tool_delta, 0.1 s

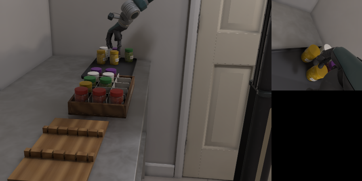R -101 332 1491, 0 100 0, -65 0 76, 55, tips 15 12 124, 23 82 125, 7 81 125, -10 40 66, -21 39 60. Base. Camera 446, 1 36 93, 100 -3 0

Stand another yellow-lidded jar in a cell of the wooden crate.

R476532501500500500501t500500500i500500500r500500499l500500500 B500500500
